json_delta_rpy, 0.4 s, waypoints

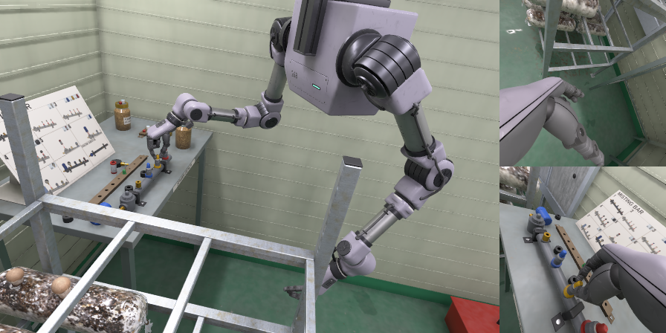R 438 -351 970, 5 2 -100, 99 9 5, 0, tips 15 36 125, 21 58 126, 5 43 68, -12 42 60, -27 39 54. L 50 136 758, 29 -85 -44, -56 -52 64, 96, tips 15 12 123, 26 -105 124, 5 -106 125, -16 -106 122, -40 -102 103. Base. Camera 547 742 1546, -36 -80 -48, -93 34 13

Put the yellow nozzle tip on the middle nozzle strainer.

{"right": {"position": {"x": -0.1, "y": 0.1, "z": 0.0}, "grip": 0.03, "thumb": {"thumb_x": 0.0, "thumb_y": -1.0, "thumb_z": 0.0}, "index": {"index_x": 0.1, "index_y": 2.4, "index_z": 0.2}, "middle": {"middle_x": 0.0, "middle_y": 0.0, "middle_z": -1.5}, "ring": {"ring_x": -0.1, "ring_y": 0.0, "ring_z": 0.1}, "little": {"little_x": -0.1, "little_y": 1.5, "little_z": -0.5}}, "left": {"position": {"x": -0.1, "y": 0.0, "z": 0.0}, "index": {"index_x": 0.0, "index_y": 0.1, "index_z": 0.0}, "middle": {"middle_x": 0.0, "middle_y": 0.1, "middle_z": 0.0}}, "base": {"forward": 0.2, "left": 0.0, "turn_left": 0.0}}
